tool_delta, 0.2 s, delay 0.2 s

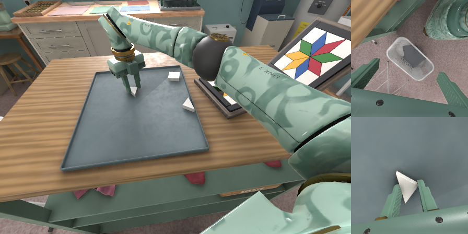R -161 346 466, 1 100 1, 74 -1 68, 31. L -378 228 -44, 0 100 1, 68 1 -73, 110. Base. Head -28 48. Camera 1310, 0 74 67, 100 0 0

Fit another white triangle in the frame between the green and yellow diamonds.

R491510466500500501490 L500500500 B500500500
